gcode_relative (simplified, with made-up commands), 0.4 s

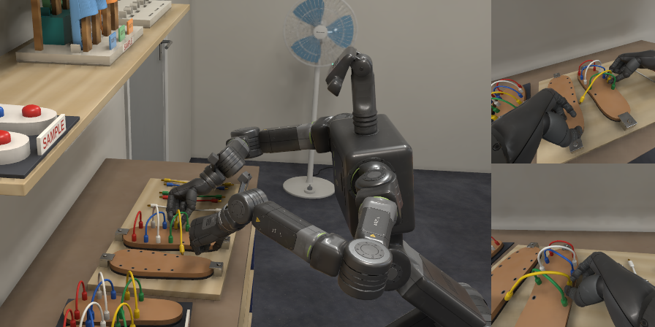R 546 29 55, 19 60 -78, 96 -28 2, 0, tips 18 36 124, 16 57 125, 7 45 63, -10 43 56, -22 41 51. L 462 216 87, -7 -47 -88, -99 15 0, 10, tips 15 -29 124, 15 -64 125, 7 -44 74, -10 -41 66, -21 -39 60. Base. Camera 469 1746 911, -6 -93 -37, -100 5 3

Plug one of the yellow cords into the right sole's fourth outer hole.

T1 G91 G1 X2.5 Y1.4 Z2.7 A0.0 B0.0 C0.0 S0.3
T2 G91 G1 X0.0 Y0.0 Z0.0 A0.0 B0.0 C0.0 S10.6
